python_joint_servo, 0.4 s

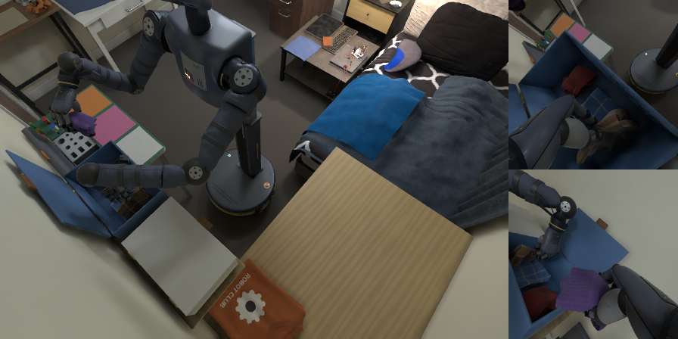R joints 29 23 5 122 49 -91 -8, 541 -217 504, 32 20 -93, 79 49 38, 20, tips 15 29 125, 21 64 126, 4 64 125, -13 59 122, -28 60 109. L joints 69 11 -60 65 67 -97 -51, 592 67 367, 6 46 -89, 11 88 47, 0, tips 16 -38 125, 20 -52 126, 5 -50 126, -12 -47 121, -28 -49 110. Torso joints 940. Base. Camera 518 678 1310, -31 -31 -90, -67 75 -3
right.servo_j([0.512, 0.395, 0.086, 2.128, 0.857, -1.596, -0.143])
right.gripper.move(0.020)
right.move_thumb(0.015, 0.029, 0.125)
right.move_index(0.021, 0.064, 0.126)
right.move_middle(0.004, 0.064, 0.125)
right.move_ring(-0.013, 0.059, 0.122)
right.move_little(-0.028, 0.060, 0.109)
left.servo_j([1.198, 0.187, -1.041, 1.131, 1.161, -1.692, -0.891])
left.gripper.move(0.000)
left.move_thumb(0.016, -0.038, 0.125)
left.move_index(0.020, -0.052, 0.126)
left.move_middle(0.005, -0.050, 0.126)
left.move_ring(-0.012, -0.047, 0.121)
left.move_little(-0.028, -0.049, 0.110)
torso.move(0.940)
base.move(0.000, 0.000, 0.000)

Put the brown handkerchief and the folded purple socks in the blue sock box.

right.servo_j([0.512, 0.394, 0.086, 2.129, 0.856, -1.597, -0.143])
right.gripper.move(0.017)
right.move_thumb(0.015, 0.031, 0.124)
right.move_index(0.021, 0.061, 0.125)
right.move_middle(0.004, 0.063, 0.124)
right.move_ring(-0.012, 0.059, 0.121)
left.servo_j([1.191, 0.139, -1.051, 1.084, 1.138, -1.663, -0.859])
left.move_thumb(0.019, -0.076, 0.106)
left.move_index(0.019, -0.030, 0.116)
left.move_middle(0.005, -0.040, 0.120)
